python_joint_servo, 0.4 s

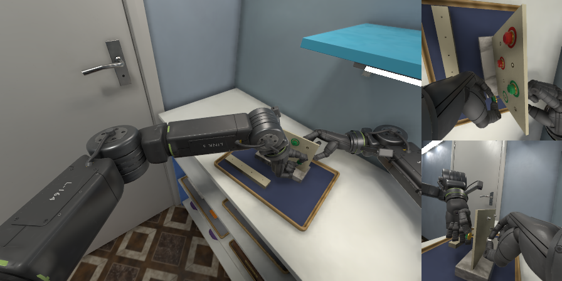R joints 53 50 -45 68 -39 78 135, 537 -225 70, -31 72 -62, 56 66 50, 0, tips 14 29 91, 16 46 92, 6 36 58, -8 35 51, -18 34 46. L joints 81 6 -82 88 -105 61 -11, 494 -205 69, 8 -94 -33, -19 -34 92, 4, tips 14 -26 90, 15 -49 92, 6 -37 58, -8 -34 51, -18 -34 46. Torso joints 551. Base. Camera 138 6 449, 75 7 -66, 10 -100 0
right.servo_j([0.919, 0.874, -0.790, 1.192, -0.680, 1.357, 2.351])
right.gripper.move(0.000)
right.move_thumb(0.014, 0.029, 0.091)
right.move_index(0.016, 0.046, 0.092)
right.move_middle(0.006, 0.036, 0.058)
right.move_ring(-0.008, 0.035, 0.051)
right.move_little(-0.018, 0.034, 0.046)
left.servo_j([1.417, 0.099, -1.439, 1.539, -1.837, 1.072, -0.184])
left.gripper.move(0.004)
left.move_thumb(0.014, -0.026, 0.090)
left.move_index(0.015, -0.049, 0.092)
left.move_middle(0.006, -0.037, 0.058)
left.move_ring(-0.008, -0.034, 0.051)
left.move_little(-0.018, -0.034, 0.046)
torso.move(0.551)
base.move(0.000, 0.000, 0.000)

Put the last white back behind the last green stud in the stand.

right.servo_j([0.951, 0.896, -0.868, 1.203, -0.618, 1.328, 2.333])
right.gripper.move(0.001)
right.move_thumb(0.014, 0.032, 0.090)
right.move_index(0.016, 0.042, 0.090)
left.servo_j([1.414, 0.093, -1.436, 1.519, -1.843, 1.053, -0.210])
left.gripper.move(0.000)
left.move_thumb(0.015, -0.028, 0.090)
left.move_index(0.016, -0.046, 0.090)
left.move_middle(0.005, -0.037, 0.059)
